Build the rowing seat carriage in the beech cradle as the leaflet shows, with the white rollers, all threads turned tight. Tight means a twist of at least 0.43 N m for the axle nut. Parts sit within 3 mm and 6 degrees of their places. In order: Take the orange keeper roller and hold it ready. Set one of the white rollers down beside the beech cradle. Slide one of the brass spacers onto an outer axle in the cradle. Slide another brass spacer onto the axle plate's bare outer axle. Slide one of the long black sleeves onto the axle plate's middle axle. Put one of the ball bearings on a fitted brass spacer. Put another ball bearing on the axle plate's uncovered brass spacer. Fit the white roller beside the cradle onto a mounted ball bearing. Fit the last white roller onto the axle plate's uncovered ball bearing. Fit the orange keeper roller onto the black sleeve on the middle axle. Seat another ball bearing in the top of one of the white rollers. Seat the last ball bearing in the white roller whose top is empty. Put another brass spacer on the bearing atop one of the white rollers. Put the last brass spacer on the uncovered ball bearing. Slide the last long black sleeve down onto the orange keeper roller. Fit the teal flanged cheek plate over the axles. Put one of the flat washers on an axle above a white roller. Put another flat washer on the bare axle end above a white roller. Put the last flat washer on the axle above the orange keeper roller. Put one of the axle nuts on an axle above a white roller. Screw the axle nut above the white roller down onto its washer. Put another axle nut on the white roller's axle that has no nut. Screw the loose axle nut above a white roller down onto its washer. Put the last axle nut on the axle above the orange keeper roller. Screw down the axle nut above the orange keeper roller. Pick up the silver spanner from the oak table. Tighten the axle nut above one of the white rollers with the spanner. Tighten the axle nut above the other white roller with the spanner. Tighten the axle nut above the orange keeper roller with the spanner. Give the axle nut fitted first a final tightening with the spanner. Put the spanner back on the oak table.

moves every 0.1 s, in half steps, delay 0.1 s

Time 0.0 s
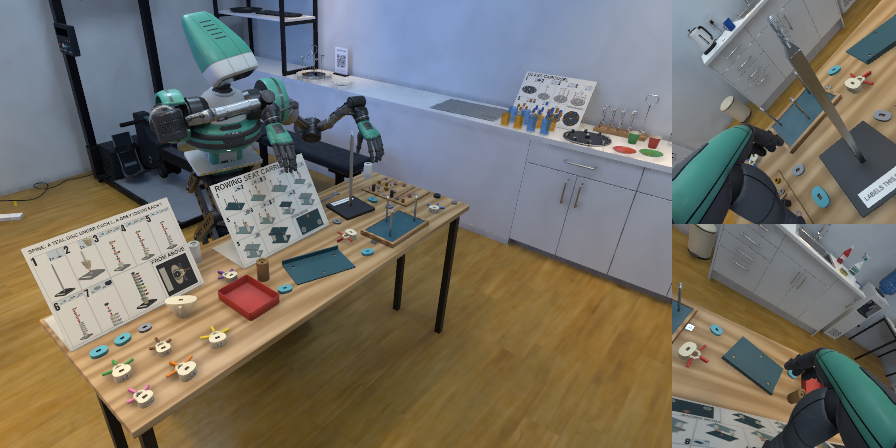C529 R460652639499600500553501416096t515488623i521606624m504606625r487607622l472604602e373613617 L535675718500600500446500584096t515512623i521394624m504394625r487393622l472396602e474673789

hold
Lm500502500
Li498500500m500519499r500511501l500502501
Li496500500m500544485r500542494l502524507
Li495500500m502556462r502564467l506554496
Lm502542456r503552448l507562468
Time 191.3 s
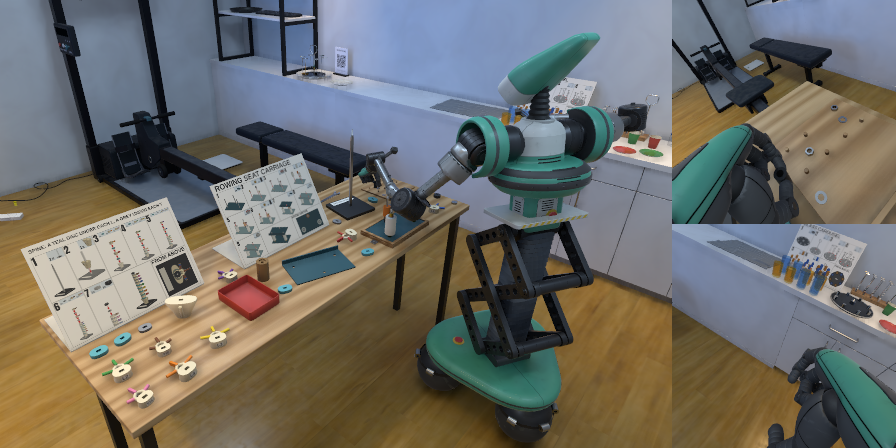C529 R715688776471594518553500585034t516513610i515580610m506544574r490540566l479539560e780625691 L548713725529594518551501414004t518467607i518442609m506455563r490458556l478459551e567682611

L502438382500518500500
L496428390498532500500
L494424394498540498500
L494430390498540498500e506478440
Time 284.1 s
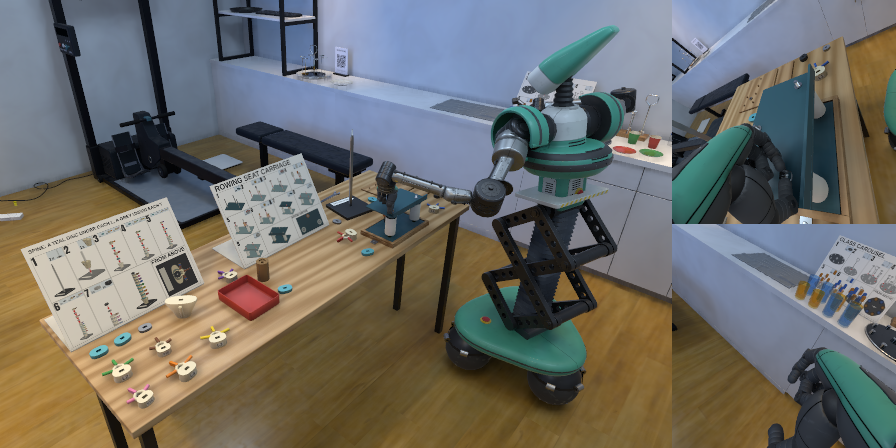C529 R722687821468594512536500593034t516513610i515580610m506544574r490540566l479539560e802624751 L554698637500600500475500403001t518465606i518440607m507457573r490460565l479461559e621657586

L502500504500620500500i503515492m500500497r500500497l501499498
L502500504500618500500t501488494i502511494
L502500502500596500500t500496498i500504498m500500501r500500501l500500501e445454536
L502500500500564500500t500501500i500499500
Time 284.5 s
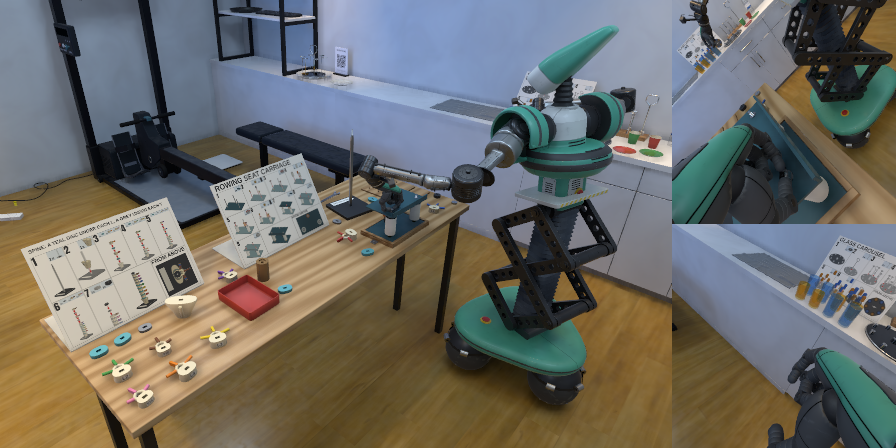C529 R722687821468594512536500593034t516513610i515580610m506544574r490540566l479539560e802624751 L554698638500600500410500457001t518464606i518440607m507457569r491460562l479460555e603645595

L500500500500514500500t500502500
L500500500500468498500t500503500i500498500m500500501
L498500498500424500500t500503501i500497500
L498500496500396500500t500502500e563542458
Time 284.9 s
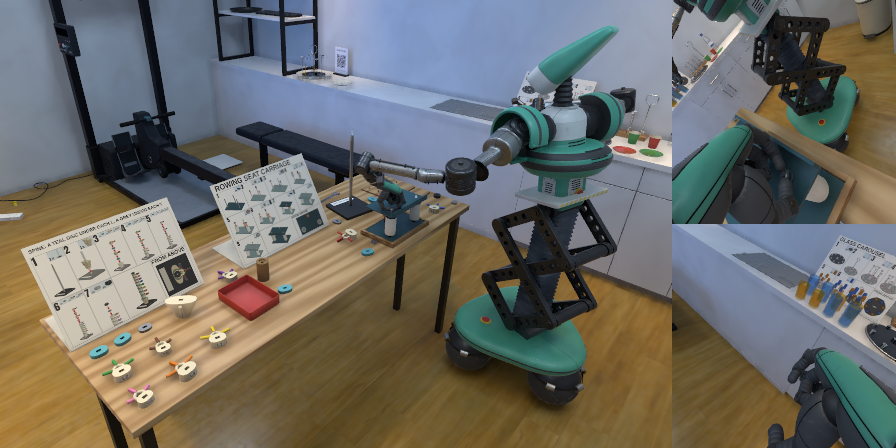C529 R722687821468594512535500593034t516513610i515580610m506544574r490540566l479539560e802624751 L554698638500600500407500464003t518466606i518439607m507457571r491460564l479461557e603645596

L500500496500380500500t500502500m500500501r500500501l500500501
L500500496500382500500t500497500i500502501m499500503r499500503l500500503
L500500498500404500500i500504500
L500498498500436500500i500505500
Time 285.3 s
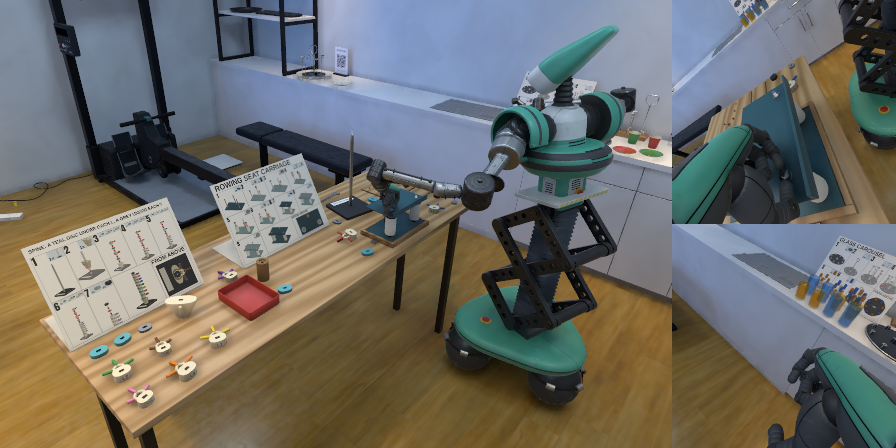C529 R722687821468594512536500593034t516513610i515580610m506544574r490540566l479539560e802624751 L554698638500600500467500405004t518467606i518438608m506457573r490460565l479461559e621657586

L500498500500486502500t500497498i500504498m500499500r500500499l501500500
L500500502500532502500t501490494i502509494m500500497r500500497l500500498e478484505
L500502502500576500500t502484490i503515490
L500500504500606500500m500500497r500500497l501500497
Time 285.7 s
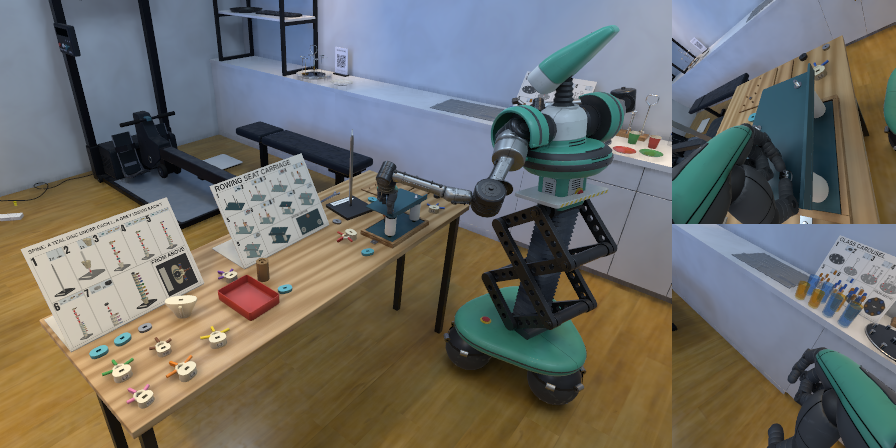C529 R722687821468594512536500593034t516513610i515580610m506544574r490540566l479539560e802624751 L554698638500600500475500403001t518465606i518441607m506457573r490460565l479461559e621657586

L502500502500620500500t501484491m500500497r500500497
L502500502500618498500t501488494i501511494r500500498l501500498e426442545
L502500500500594498500t500496498i499504498m500500501r500500501l500500501
L502500500500562498500t500501500i499500500
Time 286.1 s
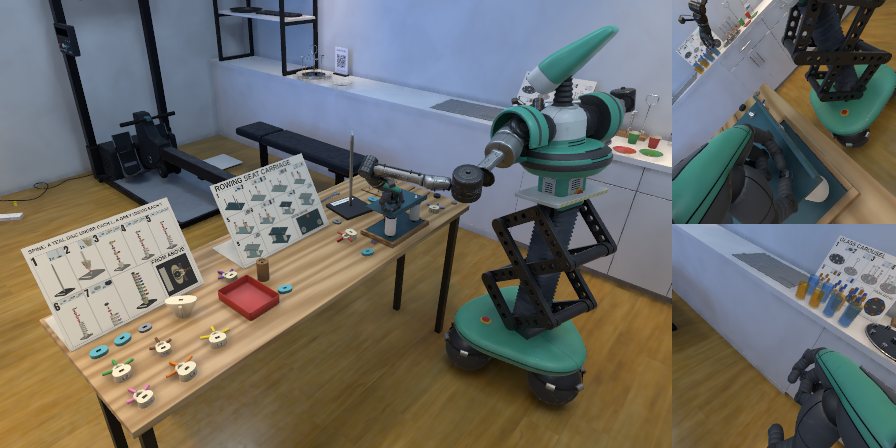C529 R722687821468594512536500593034t516513610i515580610m506544574r490540566l479539560e802624751 L554698638499600500414500450000t518464606i521441607m506457569r490460562l479461556e605647594

L500500498500514500500t500502501i499499500
L500500498500468500500t500503502i500498500l500500501
L498500498500424502500t500503501i500497500
L498500498500394500500t500502499e563544458
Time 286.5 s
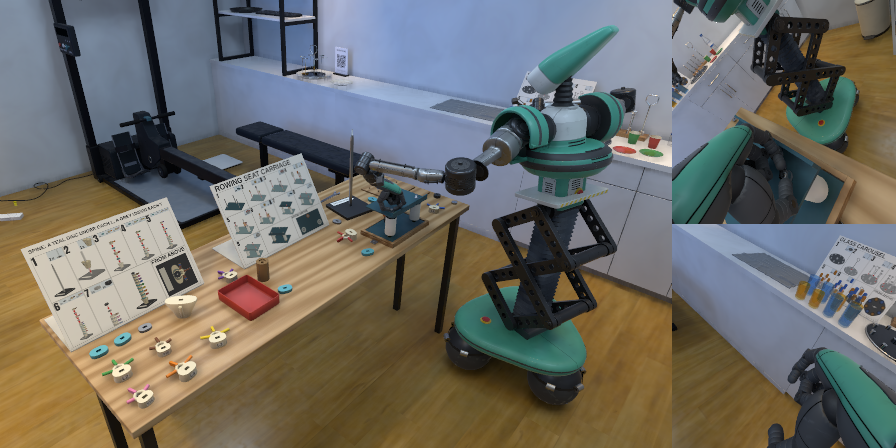C529 R722687821468594512535500594034t516513610i515580610m506544574r490540566l479539560e802624751 L555698638500600500407500464003t518466607i520439607m506457571r490460564l479461557e603645596

L500500498500380500500
L500500496500382500500t499497500i498502501m500500503r500500502l500500502
L500498498500404500500i499504501
L500498498500436502500i499505500e553520478
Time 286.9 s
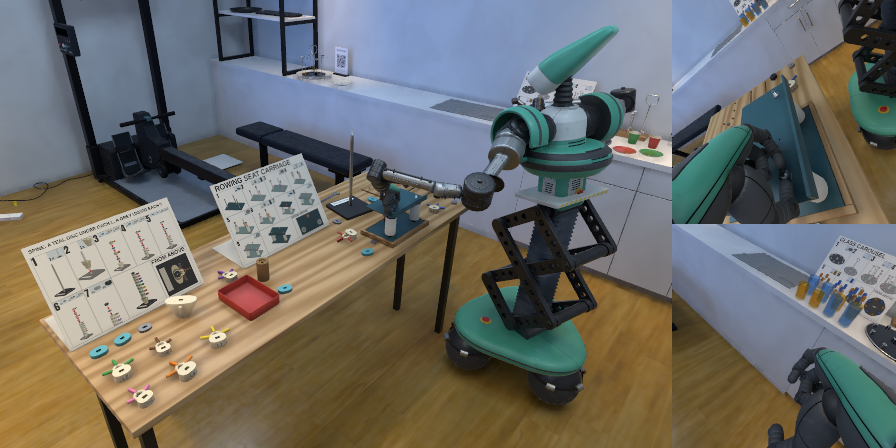C529 R722687821468594512535500593034t516513610i515580610m506544574r490540566l479539560e802624751 L554698638500600500468500405004t518466606i519438608m506457573r490460565l478461559e621657586

L500498500502486502500t501497498i501504498m500499500r500499500l501500500
L500500502502532500500t502490494i502509494m500500497r500499498l501500498
L500502502500576500500t503485491i503513491r500500497
L500500504500606500500t502486492i502512492m500500497r500500497l501500497
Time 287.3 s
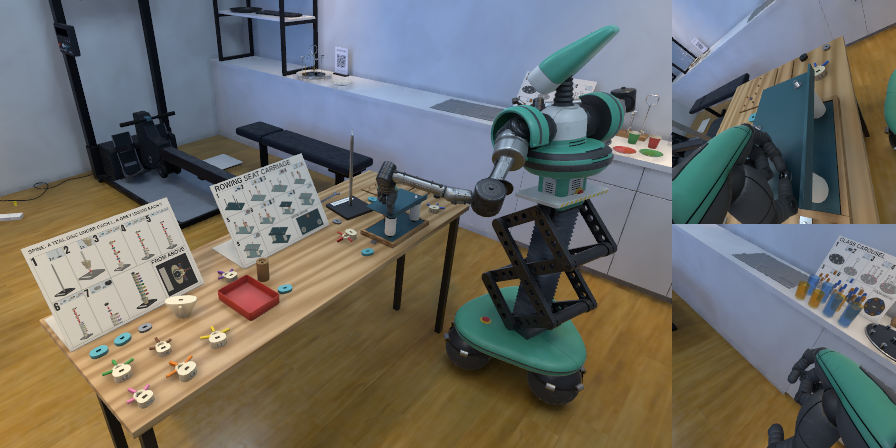C529 R722687821468594512536500593034t516513610i515580610m506544574r490540566l479539560e802624751 L554698638500600500469500405001t518465606i519441607m506456572r490460564l479461558e618655587

L502500502500620500500i500513493m500500497r500500497e413444543
L502500502500618500500t501490495i497510495
L502498502500594500500t500496498i501504498m500500501r500500501l500500501
L500500502500562498500t500500499i505500500
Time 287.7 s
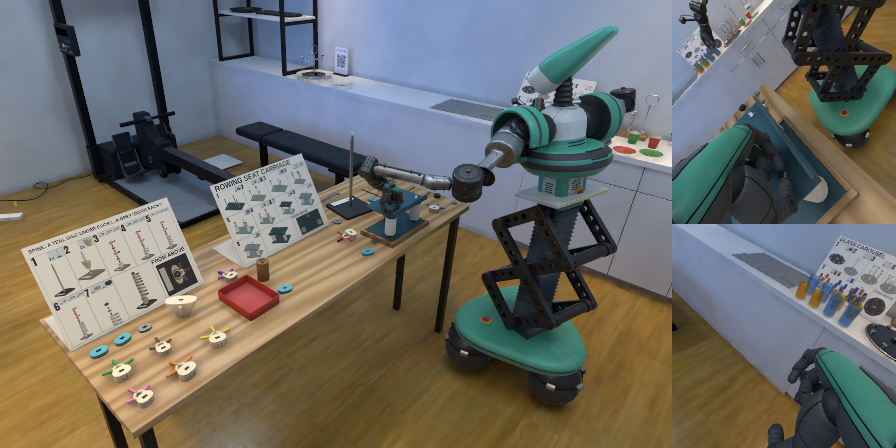C529 R722687821468594512536500593034t516513610i515580610m506544574r490540566l479539560e802624751 L555698638500600500410500457001t518464606i518441608m506457569r490460561l479461556e603646595

L500500500500514500500t500501499i505499499
L500500498500470500500t500503500i503498499
L500502496498424500500i501498500e539528471
L498502496498394500500t500503501i500497501m500500501r500500501l500500501
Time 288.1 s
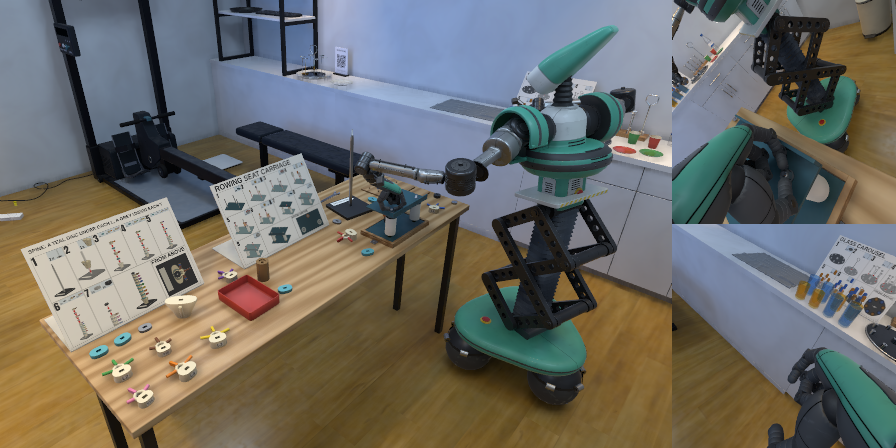C529 R722687821468594512536500593034t516513610i515580610m506544574r490540566l479539560e802624751 L554698638500600500409500459003t518466605i523439607m506456571r490460563l479460557e605647594

L498500498500380500500t500503501i498497501m500500502r500500502
L500498498502384502500i497498500m500500503l500500502e586548455
L500496498502424502500i496499500
L500498498500468500500t500501500r500500501
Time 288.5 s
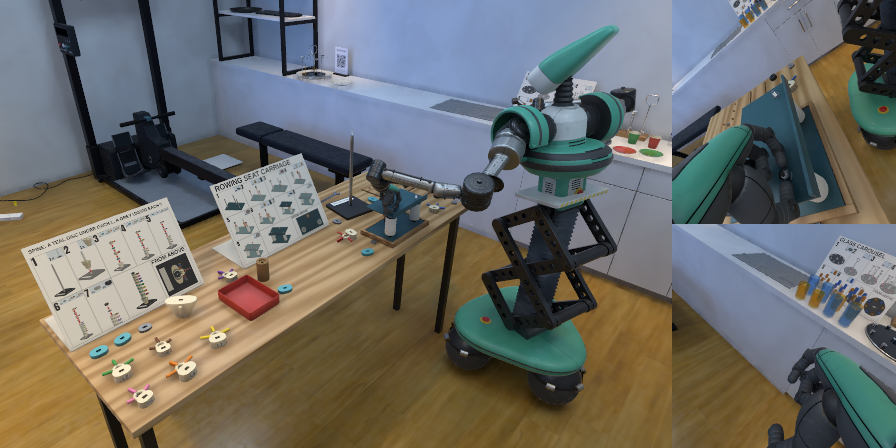C529 R722687821468594512535500593034t516513610i515580610m506544574r490540566l479539560e802624751 L554698638500600500458500409007t518469606i522436608m506456573r490460565l479461558e617655587

hold
Li499500500
Li499500500
hold
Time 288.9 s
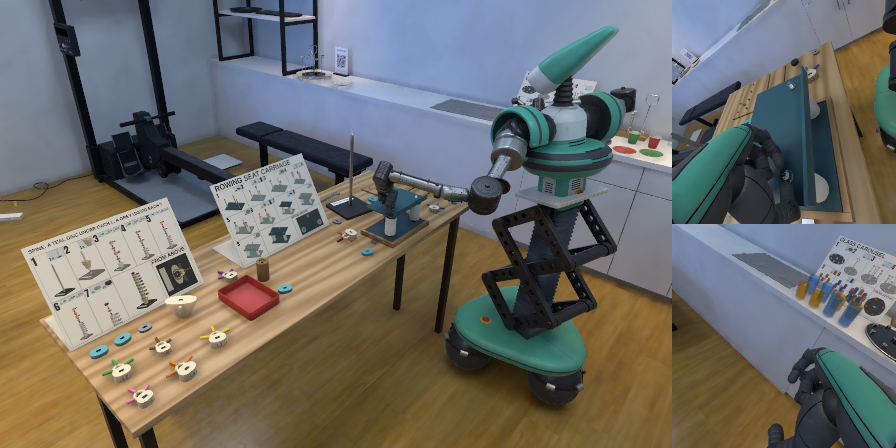C529 R722687821468594512535500593034t516513610i515580610m506544574r490540566l479539560e802624751 L554698638500600500471500404008t518470606i519436608m506456574r490460566l479461559e620656586

L502498500500490502500t500495500i500505500
L502498498500470502500
L502498498i500505500
L502498500502510500500
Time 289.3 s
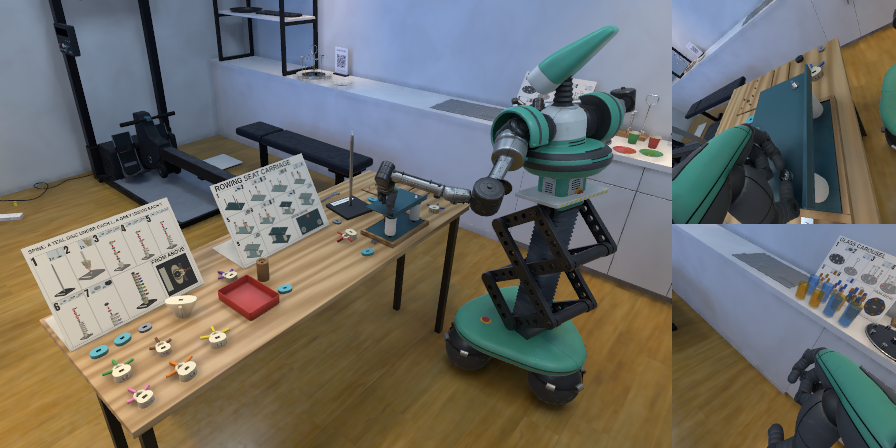C529 R722687821468594512536500593034t516513610i515580610m506544574r490540566l479539560e802624751 L554698638500600500480500402003t518466606i518439608m506456574r490460566l479461559e623657585

L502500502500556500500t500500499i500503499
L500500502500594500500t501493495i502510494m500500498r500499498l500500498
L500500502500614500500t502486491i504515490m500500497r500500497e411450541
L500498502500622500500i503514491m500500497l501500497
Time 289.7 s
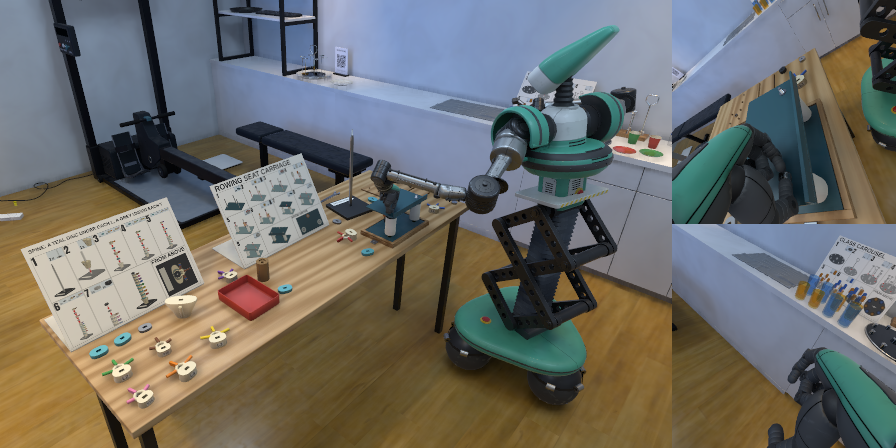C529 R722687821468594512536500593034t516513610i515580610m506544574r490540566l479539560e802624751 L555698638499600500442500419001t518465606i518441607m506457573r490459565l478460559e612652590

L500498502500608500500t500493496i501507496m500500499r500501500l501500500
L500498502500582498500t499500500i500500501m500500502r500500502l500500502
Lt500501500i500499500l500500502
L500498500500492500500t500502500i500498500e502496496
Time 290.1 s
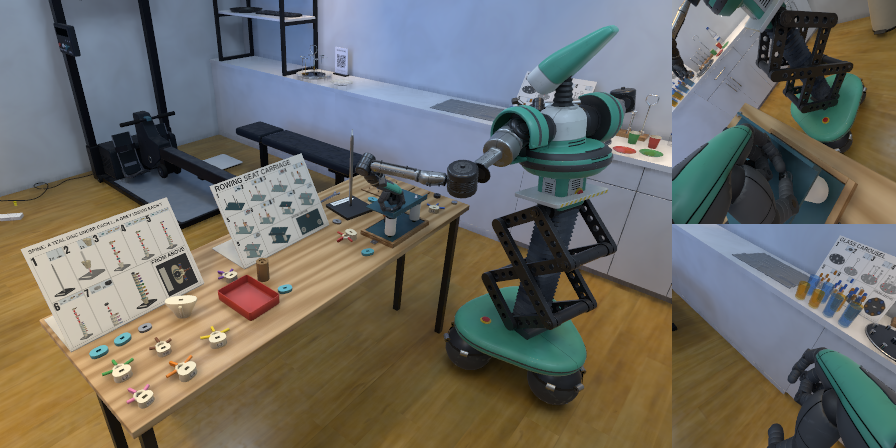C529 R722687821468594512535500593034t516513610i515580610m506544574r490540566l479539560e802624751 L555698638500600501404500473001t518465606i518441608m506457572r490460564l479461558e602645597

L500500500500444500500t500504501i500497499e527516477
L498500498498406500500
L498500498500386500500t499502500i499497500m500500501
L500500496500378500500t499501500r500500501e588552453
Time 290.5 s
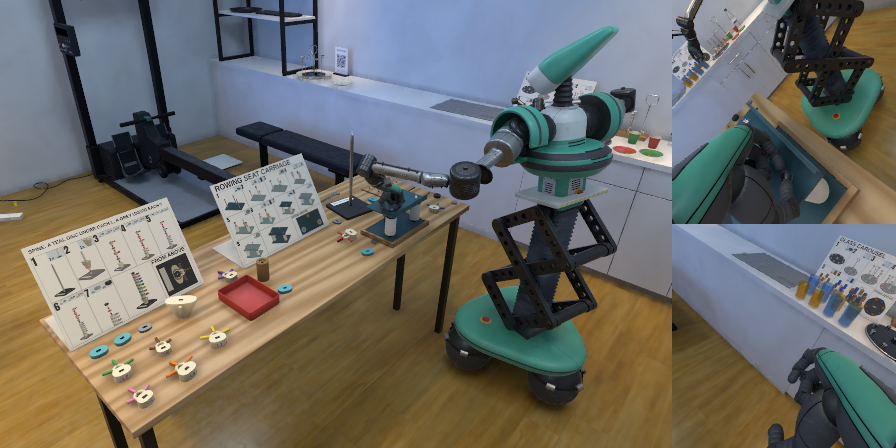C529 R722687821468594512535500593034t516513610i515580610m506544574r490540566l479539560e802624751 L555698638500600500419500442006t518469606i518438607m506456573r490460565l479461559e607648593

L500500496500392500500t499496500i500502501m500500501l500500501
L500498496500418500500t500495498i501505498m500500499r499500500l500501500
Lt500499500i500502500m500500501r500500501l500500501
L500500500502508502500t500499499i500502499r499500500
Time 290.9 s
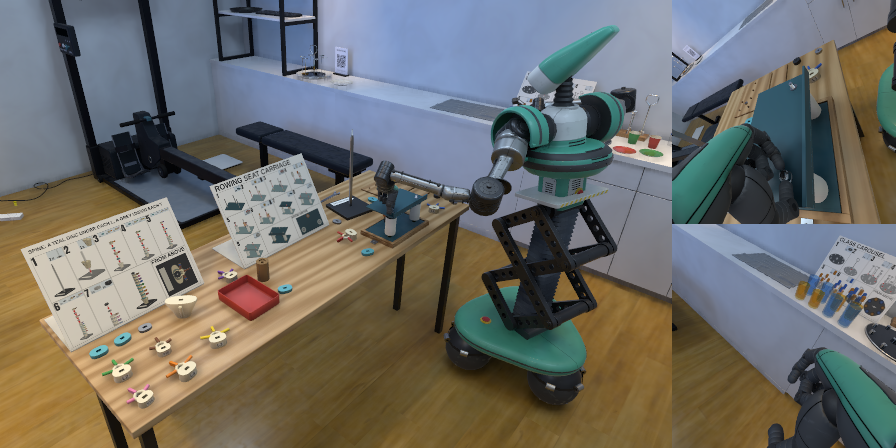C529 R722687821468594512536500593034t516513610i515580610m506544574r490540566l479539560e802624751 L554698637500600500483500401002t517466605i518440607m506457573r490460566l479461559e624658585

L500502502500556502500t500499499i500503499m500500499r500500499l500500499
L500502504500594500500t501497499m500500497r500500497l501500498
L500500504500616500500t501497499i501504499l501500497e411448541
L502498502500622500500t501495499i501504499m500500497r500499498
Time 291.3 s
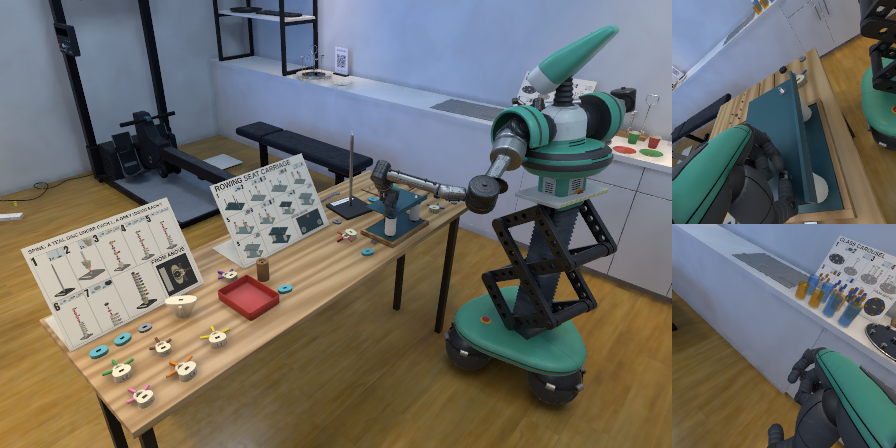C529 R722687821468594512536500593034t516513610i515580610m506544574r490540566l479539560e802624751 L554698638499600500442500419002t518466605i518441607m506457572r490460564l479461558e611652590

L502498502500608500500t500498499i501502499m500500499r500500499l500500499
L502500500500582498500t499500500i500500499m500500501r500500501l500500502
Lt499501499i499499499m500500502
L500500500498492500500t499502500i499498500e500496498
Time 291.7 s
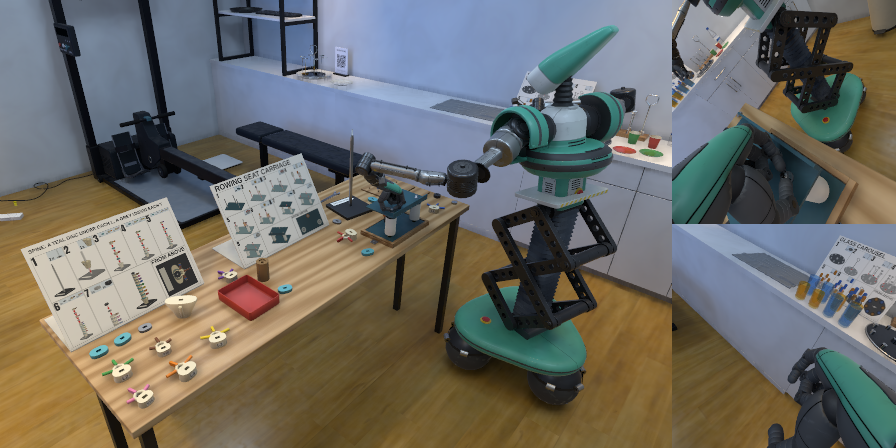C529 R722687821468594512535500593034t516513610i515580610m506544574r490540566l479539560e802624751 L555698638500600501404500473002t518466606i519441606m506457571r490460564l479461558e602645596

L498500500498444500500t500503501i499497500e525514479
L498500498500406500500t500503500m500500501r500500501
L500500496500384500500t500502501i499498501
L500500496500378500500t500501500i500498501m500500502r500500501e588554453
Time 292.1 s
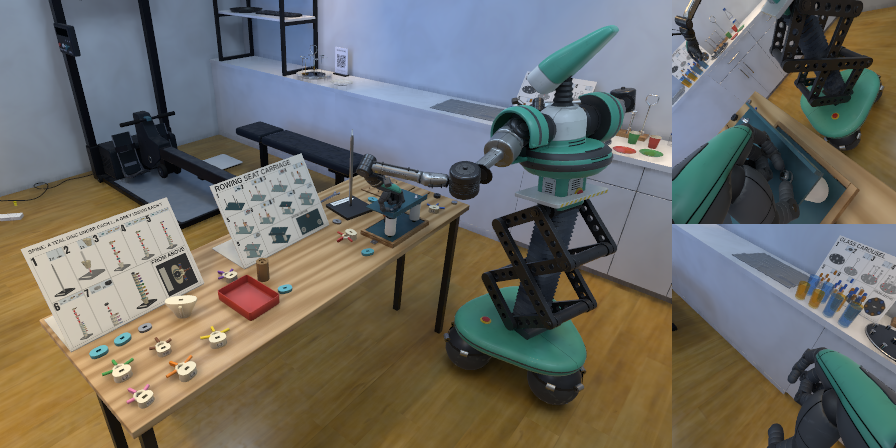C529 R722687821468594512536500593034t516513610i515580610m506544574r490540566l479539560e802624751 L554698638500600500418500442006t518469606i518438606m506457572r490460565l479461559e607648593

L500498496500392500500t500496501i500504501r500500501
L500498498502418500500t500495500
hold
L500500500500508502500t500501500i500501500
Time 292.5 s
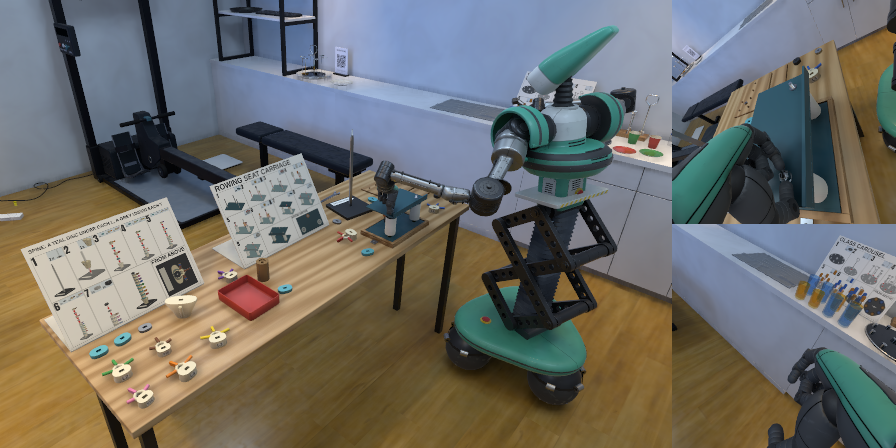C529 R722687821468594512536500593034t516513610i515580610m506544574r490540566l479539560e802624751 L554698638500600500483500401003t518466606i518440608m506457574r490460566l479461559e624658585

L500500500500556502500t501495496i502506496m500500499r500500499l500500499
L500502502500594500500t502488493i503513492m500500497r500500497l500500497e427458529
L500500502500614500500t502484491i503516490
L502500502500622500500m500500497r500500497l501499497
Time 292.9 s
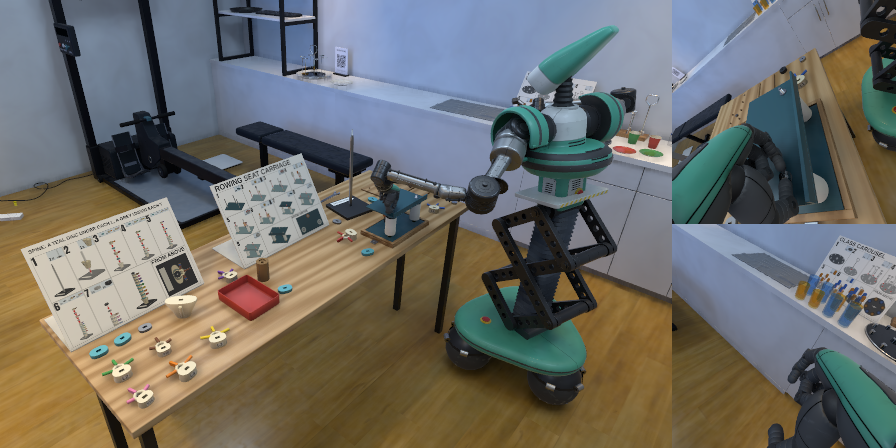C529 R722687821468594512536500593034t516513610i515580610m506544574r490540566l479539560e802624751 L555698638499600500442500419002t518466605i521441607m506457572r490460564l478461557e611651590

L502500502500608500500t501492496i499508496m500500499r500500499l501500500
L500500502500580500500t502500500i499500500m500500502r500500502l500500502e453460532
Lt501502500i500498500r500500502l500500502
L500500500498492500500t501503501i500497500
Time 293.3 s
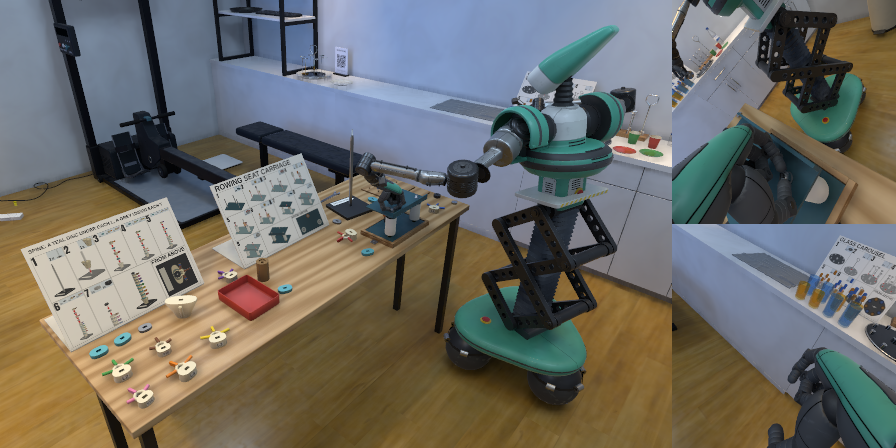C529 R722687821468594512535500593034t516513610i515580610m506544574r490540566l479539560e802624751 L555698638499600501404500473002t518466606i519441607m506457572r490460564l479460557e602644596

L498500498498446500500t500503500i500497500
L498500498500408500500i500497500r500500501
L500500498500386500500t500502500i500497501m500500501l500501501e572550455
L500500496500378500500i499498500r500500501
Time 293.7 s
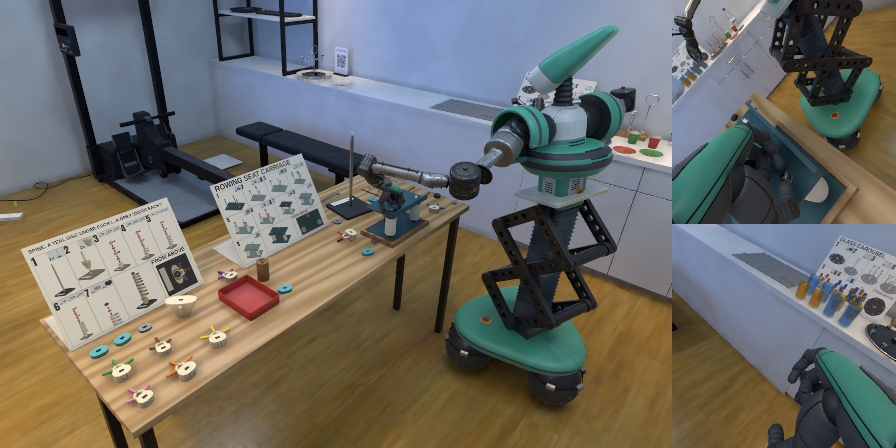C529 R722687821468594512535500593034t516513610i515580610m506544574r490540566l479539560e802624751 L554698638500600500425500434006t518469606i519438607m506457573r490460565l479460558e611651591

L500498496502390500500t500496501i499504501r500500501l500501502
L500498498502418500500e569530472
hold
L500500500500508500500t500500499i500502499
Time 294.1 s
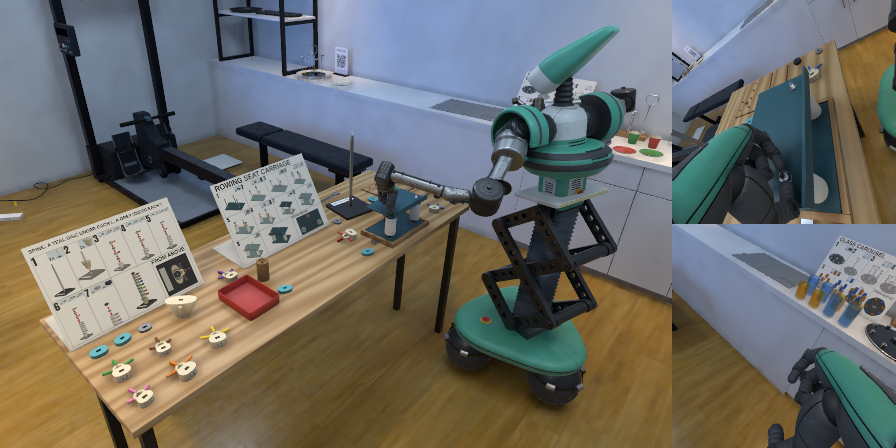C529 R722687821468594512536500593034t516513610i515580610m506544574r490540566l479539560e802624751 L554698638500600500483500402002t518466607i518440608m506457574r490460566l478461560e624657585

L500502500500554502500t501493495i502508495m500500498r500499498l501499498
L500502502500592502500m500500497r500500497
L500500504500616500500t501492496i502508496m500500497l501500497e413450541
L502498502500622498500t501491496i501509496m500500497r500500497l500500497
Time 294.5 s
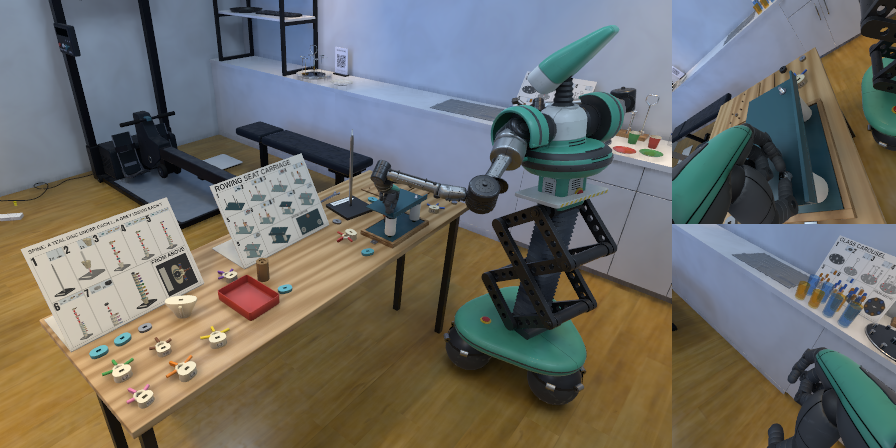C529 R722687821468594512536500593034t516513610i515580610m506544574r490540566l479539560e802624751 L555698638499600500442500418001t518465605i519441607m506457571r490460564l479460558e611652590

L502498502500608498500t500496498i500504498m500500499r500500499l500500499
L502498500500580500500t500500499i499500500m500500502r500500501l500500501
Lt500501500i500499500m500500502
L500500500500492500500t500502500i500498500e500496498
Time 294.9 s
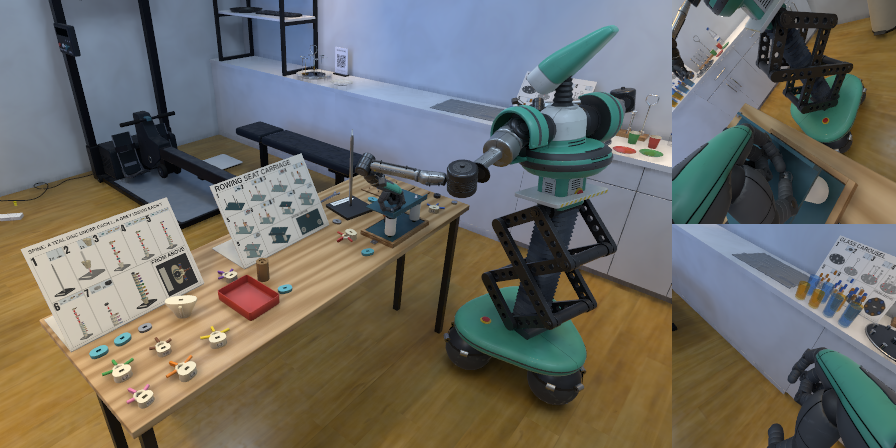C529 R722687821468594512535500593034t516513610i515580610m506544574r490540566l479539560e802624751 L555698638500600501405500469001t518466606i518441607m506457570r490460562l479461557e603646596

L498500500500446500500t500503501i500497500l500500501e523516481
L498500498500408500500t500503500i500497500
L500500496500386500500t500502500i500497500m500500502r500500501l500500501e570550455
L500500496500378500500i499498500r500500502l500500501
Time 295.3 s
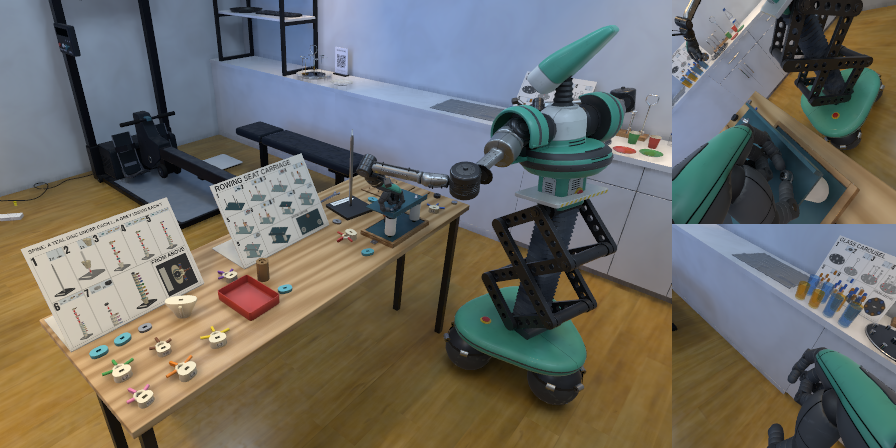C529 R722687821468594512535500593034t516513610i515580610m506544574r490540566l479539560e802624751 L554698638499600500425500434006t518469606i518438607m506457572r490460564l479461558e611651590

L500500496500390500500t500496501i500504501m500500502l500500501
L500498498502418500500
Li500505500
L500500500500508500500t500500499i500502498
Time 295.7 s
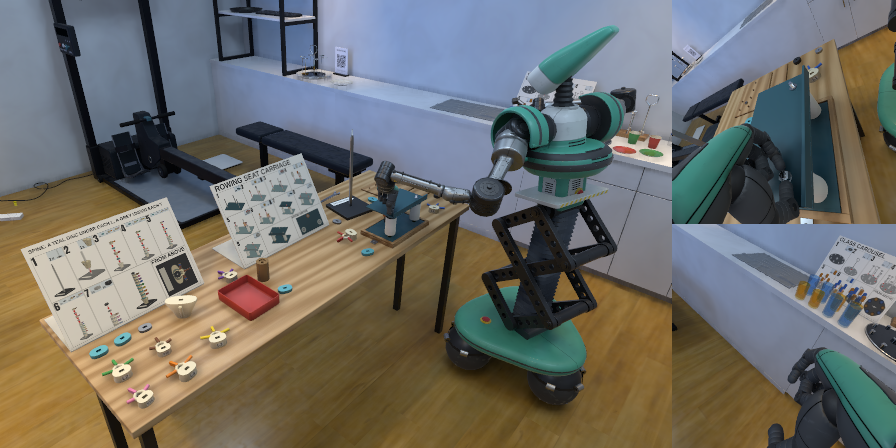C529 R722687821468594512536500593034t516513610i515580610m506544574r490540566l479539560e802624751 L555698637500600500483500401002t518466607i518440609m507457574r490460566l478461559e624658585

L498502502500554500500t501495497i501506496m500500498r500499498l501500499e456474514
L500502502500594500500t501490494i502511493m500500497r500500497l501500497
L500500502500616500500t502487492i503513492m500500497
L502500502500622500500t502487493i503512493m500500497r500500497e416446547
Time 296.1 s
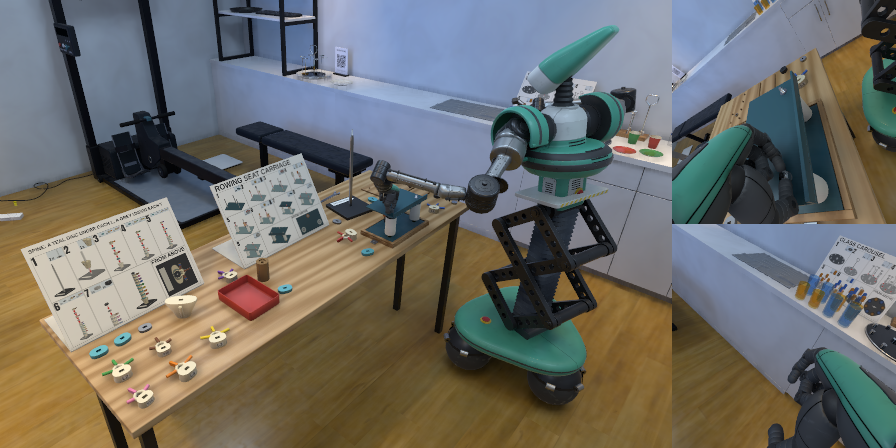C529 R722687821468594512536500593034t516513610i515580610m506544574r490540566l479539560e802624751 L555698638500600500442500419001t517465606i518441607m507457572r491460563l479461557e611652590

L502498502500608500500t501494497i501506497m500500499r500500499
L502498500500582500500t500501500i499500500m500500502r500500501l500500502
L502498500500538500500t500502500i496499500m500500502l500500502
L500500500500490500500t500503500i499498500
